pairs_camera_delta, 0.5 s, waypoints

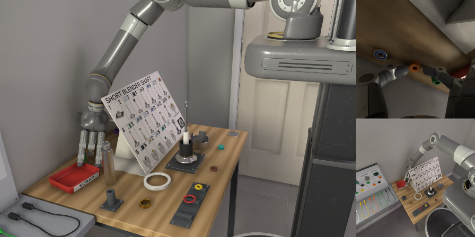R -341 127 1111, -20 93 31, 21 35 -91, 30, tips 0 -28 157, 30 124 157, 0 26 160, -30 122 159. Base. Camera 1326, -1 -93 -38

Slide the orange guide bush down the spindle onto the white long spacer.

position x=+0 y=+0 z=+0 rotation rx=+0.1 ry=+0.0 rz=+0.1 grip=-11 thumb thumb_x=+0 thumb_y=+6 thumb_z=+0 index index_x=+0 index_y=+0 index_z=+0 middle middle_x=+0 middle_y=-5 middle_z=+0 ring ring_x=+0 ring_y=+3 ring_z=-3 | base forward=+0 left=+0 turn_left=+0.0
